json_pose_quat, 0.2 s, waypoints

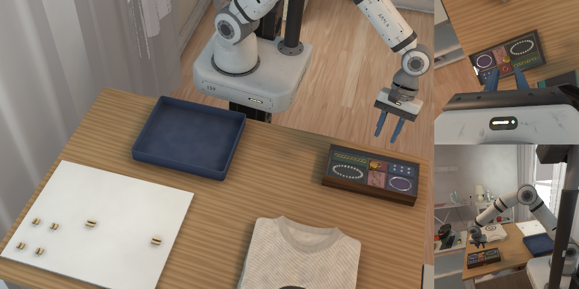R 288 527 162, 35 -6 -94, -17 -99 0, 34. Base. Camera 1380 476 1248, -61 -25 -75, -38 92 0
{"arm": {"position": [0.288, 0.527, 0.162], "rotation": [0.015, 0.980, -0.082, 0.179], "gripper": 0.034}, "base": [0.000, 0.000, 0.000]}

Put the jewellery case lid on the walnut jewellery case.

{"arm": {"position": [0.287, 0.526, 0.164], "rotation": [0.016, 0.980, -0.082, 0.179]}}
